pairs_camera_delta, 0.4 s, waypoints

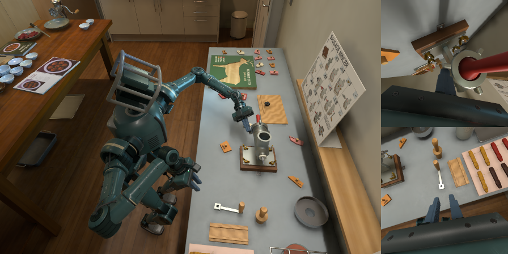R 29 240 997, 53 66 54, -22 72 -66, 23. L 318 15 1332, 24 90 -35, 73 -41 -55, 0. Base. Camera 1118, -5 -69 -73

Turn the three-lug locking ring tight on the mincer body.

R: position x=+0 y=+0 z=+0 | L: position x=+12 y=-47 z=-11 rotation rx=+0.2 ry=-0.3 rz=+0.1 grip=+1 | base forward=+0 left=+0 turn_left=+0.0
